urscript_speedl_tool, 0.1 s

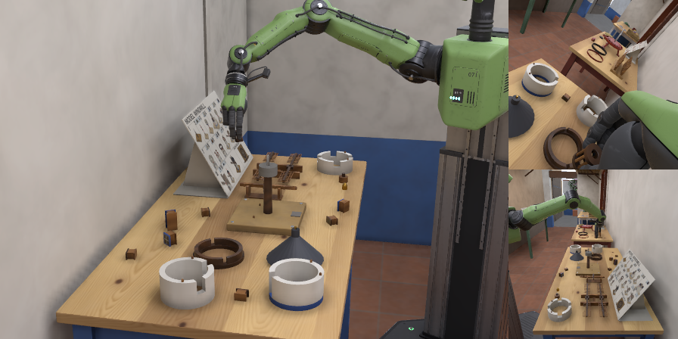R -50 544 1828, -2 100 -6, -15 -6 -99, 15, tips 15 31 124, 23 63 125, 7 60 125, -10 43 56. Base. Camera 1643, 0 34 94, 100 0 0

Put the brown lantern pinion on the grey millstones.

speedl(in_tool([0.006, -0.015, -0.007, -0.01, -0.02, 0.00]), a=5)
rq_move(254)
set_thumb([0.000, 0.000, 0.000])
set_index([0.000, 0.000, 0.000])
set_middle([0.000, 0.000, 0.000])
set_ring([0.000, 0.000, 0.000])
set_base([-0.236, -0.001, 0.10])
